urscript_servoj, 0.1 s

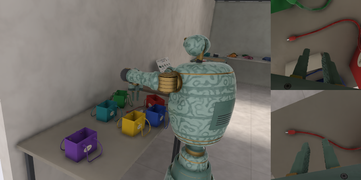R joints 94 35 -99 79 -121 105 -11, 535 -232 96, -15 -6 -99, -38 93 1, 26. L joints 95 19 -99 69 -118 105 2, 550 129 102, -15 5 -99, -26 -97 -1, 26. Torso joints 305. Base. Camera -738 973 688, 80 -52 -31, -53 -85 6
servoj([1.6416, 0.6109, -1.7223, 1.3801, -2.1085, 1.8326, -0.1977]) # right
rq_move(196) # right
servoj([1.6538, 0.3372, -1.7272, 1.2091, -2.0590, 1.8309, 0.0310]) # left
rq_move(196) # left
set_torso([0.305])
set_base([0.000, 0.000, 0.0000])

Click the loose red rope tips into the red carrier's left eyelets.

servoj([1.6787, 0.6420, -1.8008, 1.4113, -2.1121, 1.7812, -0.5633]) # right
servoj([1.6761, 0.3686, -1.7940, 1.2505, -2.0543, 1.7894, -0.2800]) # left
